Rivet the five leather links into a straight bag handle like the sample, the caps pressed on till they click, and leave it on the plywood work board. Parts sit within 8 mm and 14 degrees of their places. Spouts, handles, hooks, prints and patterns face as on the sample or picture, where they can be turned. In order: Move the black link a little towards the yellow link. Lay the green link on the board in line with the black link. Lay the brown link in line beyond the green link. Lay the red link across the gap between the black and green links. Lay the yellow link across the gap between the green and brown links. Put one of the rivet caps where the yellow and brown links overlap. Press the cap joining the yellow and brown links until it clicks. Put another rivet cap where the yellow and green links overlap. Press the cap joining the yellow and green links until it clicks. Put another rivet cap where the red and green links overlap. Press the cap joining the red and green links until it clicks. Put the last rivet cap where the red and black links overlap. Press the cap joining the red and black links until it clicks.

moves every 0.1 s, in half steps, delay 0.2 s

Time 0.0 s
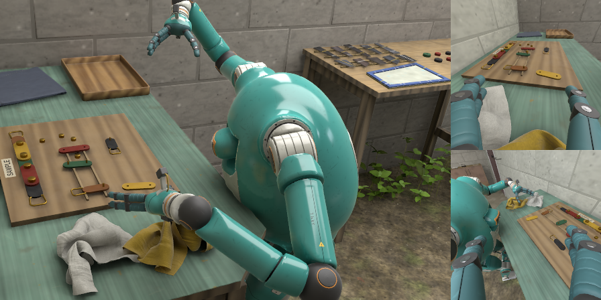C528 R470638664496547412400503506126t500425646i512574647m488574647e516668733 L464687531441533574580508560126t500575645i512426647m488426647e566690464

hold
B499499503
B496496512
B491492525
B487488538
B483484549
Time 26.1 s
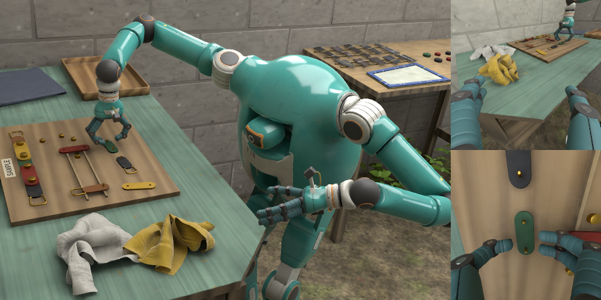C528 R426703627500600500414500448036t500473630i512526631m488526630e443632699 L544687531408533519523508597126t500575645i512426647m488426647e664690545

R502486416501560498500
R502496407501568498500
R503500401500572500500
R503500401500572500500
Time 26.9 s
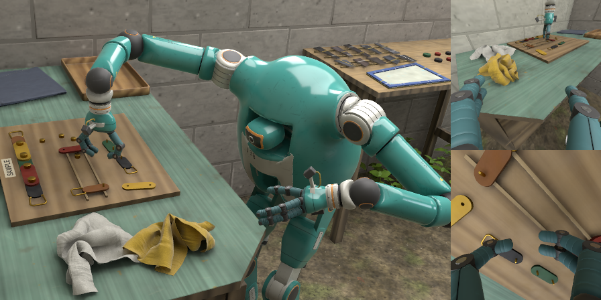C528 R428698590501600500407500536036t500473630i512526631m488526630e435637668 L544687531408533519523508597126t500575645i512426647m488426647e664690545

R503502405502570501500
R502506411499564502500
R502514435499550502500
R500512459499532502500
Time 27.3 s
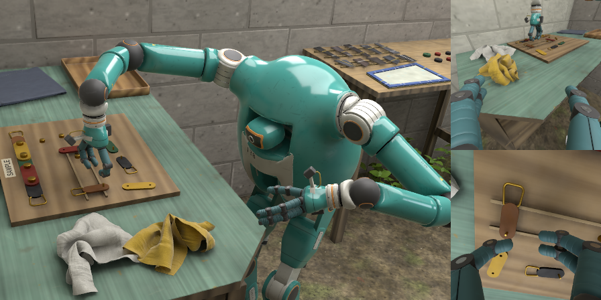C528 R429699570501600501438499578036t500473630i512526631m488526630e438639646 L544687531408533519523508597126t500575645i512426647m488426647e664690545

R499508481497514501500
hold
R500500500500500500500
hold
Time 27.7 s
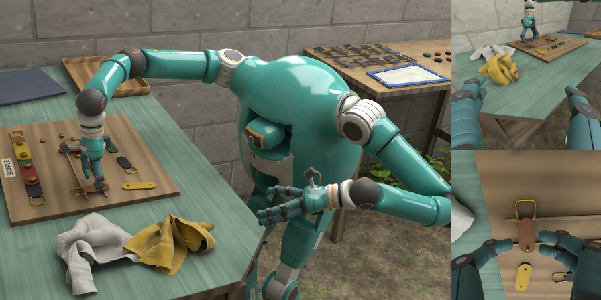C528 R429701562500600500455500589036t500473630i512526631m488526630e441641636 L544687531408533519523508597126t500575645i512426647m488426647e664690545

hold
R498516503
R497530505
R498530503
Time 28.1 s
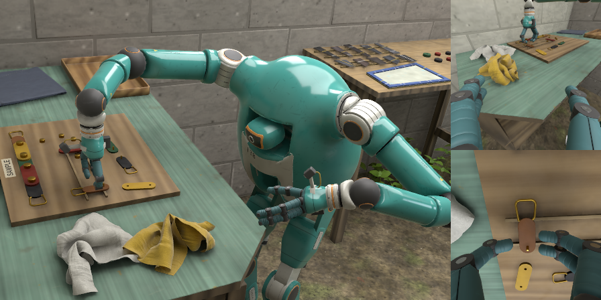C528 R429701562500600500455500589036t500473630i512526631m488526630e441641636 L544687531408533519523508597126t500575645i512426647m488426647e664690545

R498520499
R501512498
R500506500
hold
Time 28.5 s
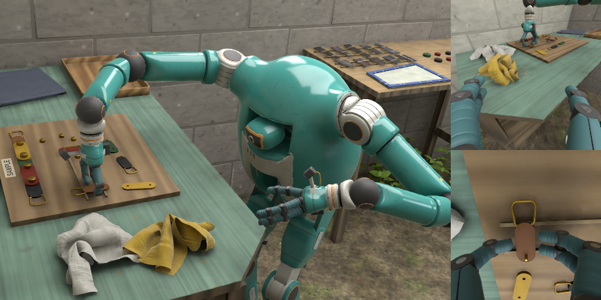C528 R428707562500600500455500589036t500473630i512526631m488526630e441643636 L544687531408533519523508597126t500575645i512426647m488426647e664690545

Rt500505500i500496500m500496500
Rt500506500i500495500m500495500
Ri500495500m500495500
Rt500503500i500495500m500495500
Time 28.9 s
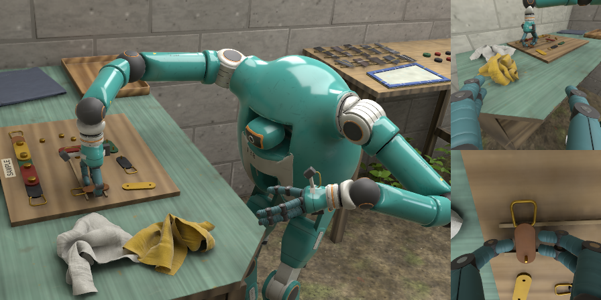C528 R428707562500600500455500589032t500475630i512524631m488524630e441644636 L544687531408533519523508597126t500575645i512426647m488426647e664690545

Ri500495500m500495500
Rt500497500i500499500m500498500
Rt500500498i500499499m500499499
Rt500502498i500499499m500499499
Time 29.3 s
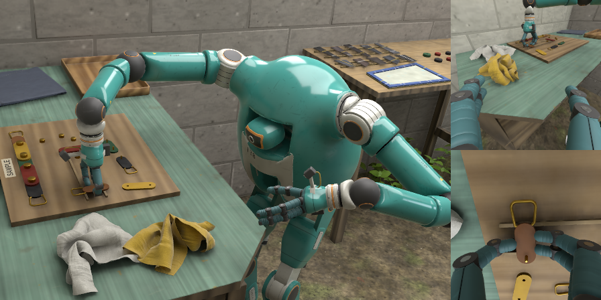C528 R428707562500600500455500589025t500478630i512520631m488520631e441644636 L544687531408533519523508597126t500575645i512426647m488426647e664690545

Rt500504498i500497499m500497499
Rt500504499
Ri500496499m500496499
Rt500505499
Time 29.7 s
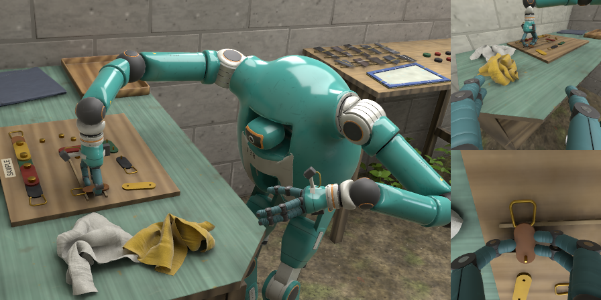C528 R428707562500600500455500589025t500477629i512519630m488519630e441644636 L544687531408533519523508597126t500575645i512426647m488426647e664690545

Rt500505498
R500500500
R500490500
R501478503500502500500
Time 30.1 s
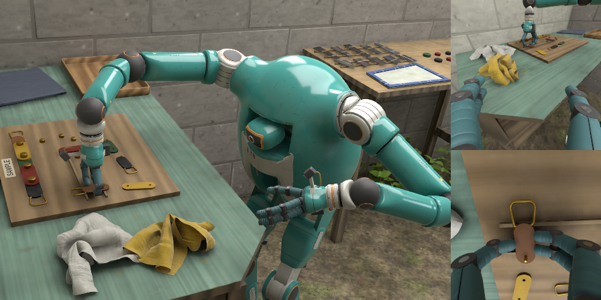C528 R428707562500600500455500589025t500477630i512519631m488519631e441644636 L544687531408533519523508597126t500575645i512426647m488426647e664690545

R498468515500508500500
R494464531500514500500
R488470558500526500500
R484482581500538500500
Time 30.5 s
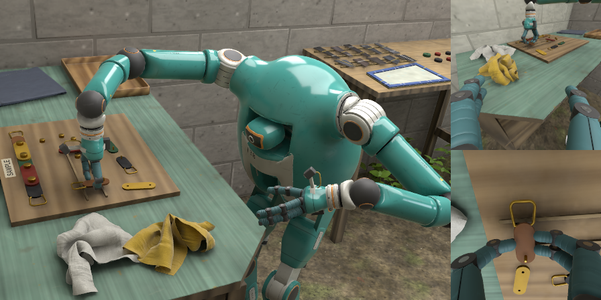C528 R428702565500600500458500591025t500477630i512519631m488519631e440642638 L544687531408533519523508597126t500575645i512426647m488426647e664690545

R484494594501544498500
R483498599501546498500
R482500598501548498500
R482500598501548498500
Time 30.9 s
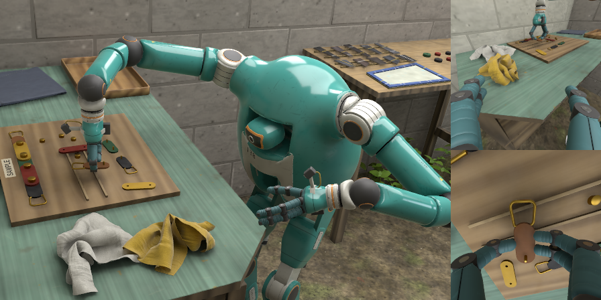C528 R425698582500600500485500599025t500477630i512519631m488519631e436638654 L544687531408533519523508597126t500575645i512426647m488426647e664690545

R482500598501546498500
R482500598501546498500e513480588
R483500596500546500500e518478586
R482500598502546501500
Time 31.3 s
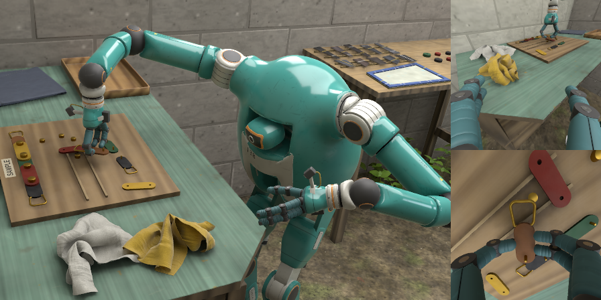C528 R421698603501600500520500598025t500477630i512519631m488519631e436636674 L544687531408533519523508597126t500575645i512426647m488426647e664690545

R482502598503546499500
R482500598501548498500
R482500598500548500500
R483502596500546500500
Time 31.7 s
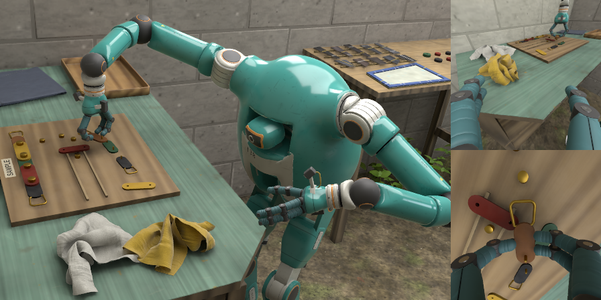C528 R417698622500600500549500587025t500477630i512519631m488519631e441631693 L544687531408533519523508597126t500575645i512426647m488426647e664690545

R483510591501542498500
R484518581501538498500
R489530556500526500500
R494538531502514501500
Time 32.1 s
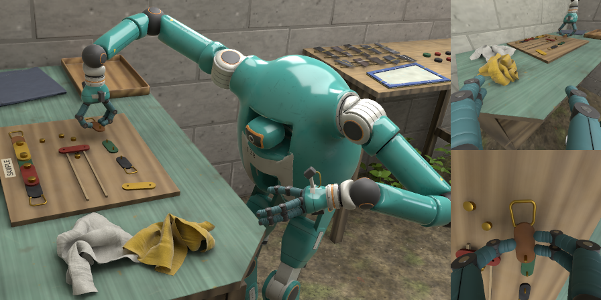C528 R413700645501600500578499563025t500477630i512519631m488519631e449628708 L544687531408533519523508597126t500575645i512426647m488426647e664690545

R496534511502506501500
R497526501
R500518500
R500510500
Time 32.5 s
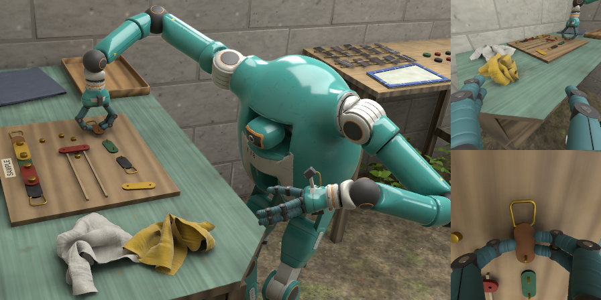C528 R411707651500600500584500554025t500477630i512519631m488519631e451627711 L544687531408533519523508597126t500575645i512426647m488426647e664690545

R501504498
hold
hold
hold
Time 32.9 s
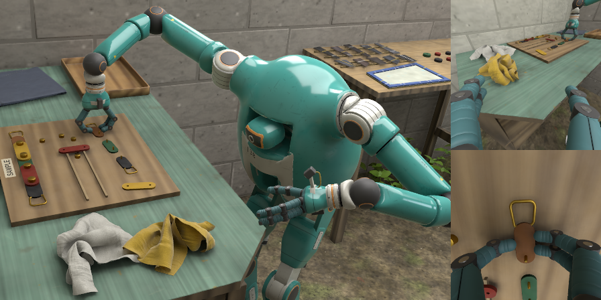C528 R411709651500600500584500554025t500477630i512519631m488519631e451628711 L544687531408533519523508597126t500575645i512426647m488426647e664690545

R501502503
R502500505
R502500505500502500500
Rt500503499i500497499m500497499
Rt500501500i500499500m500499500
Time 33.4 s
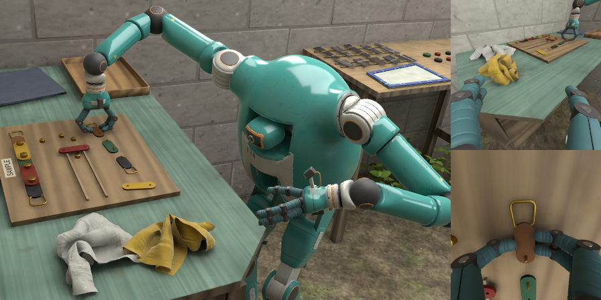C528 R412709651500600500584500554025t500477630i512519631m488519631e451628711 L544687531408533519523508597126t500575645i512426647m488426647e664690545

Rt500499500i500501500m500501500
Rt500498500i500502500m500502500
Rt500496500i500504500m500504500
Rt500494500i500507500m500507500
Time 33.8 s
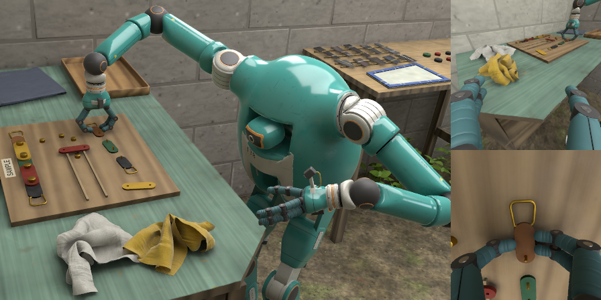C528 R412709652500600500584500554025t500477630i512519631m488519631e452628711 L544687531408533519523508597126t500575645i512426647m488426647e664690545

Rt500497500
hold
hold
hold
